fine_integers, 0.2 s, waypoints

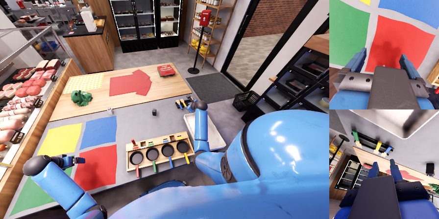R 604 -434 129, 68 -8 -73, -32 86 -39, 33. L 451 412 118, 26 0 -97, 0 -100 0, 94. Base. Camera 102 -28 820, 60 -23 -77, -36 -93 0
60425,-43426,12905,-5928,23392,-3400,3288,45100,41202,11784,-31120,-56,-4114,9400,0,0,0

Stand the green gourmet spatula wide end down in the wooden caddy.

61658,-46874,11460,-4223,23747,-2669,3288,45089,41218,11781,-31120,-58,-4112,9400,1,11,1
